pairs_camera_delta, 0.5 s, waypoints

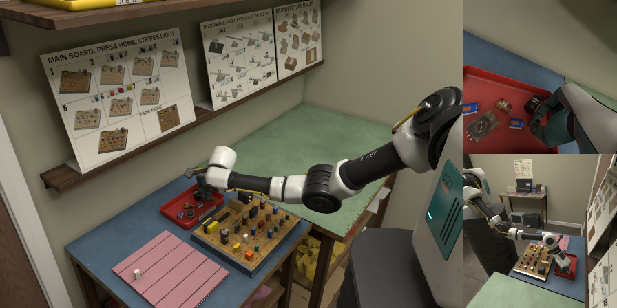R -91 142 1177, -1 86 52, -49 -45 75, 0, tips 15 35 124, 18 54 126, 7 45 62, -11 42 56, -22 42 51. Base. Camera 735, 1 -86 -52

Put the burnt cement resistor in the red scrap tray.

position x=+0 y=-2 z=-1 rotation rx=+0.1 ry=+0.0 rz=-0.4 grip=+7 thumb thumb_x=+0 thumb_y=-6 thumb_z=+0 index index_x=-1 index_y=+8 index_z=+0 middle middle_x=+0 middle_y=-1 middle_z=+1 ring ring_x=+0 ring_y=+0 ring_z=+1 little little_x=+0 little_y=+0 little_z=+0 | base forward=+0 left=+0 turn_left=+0.0
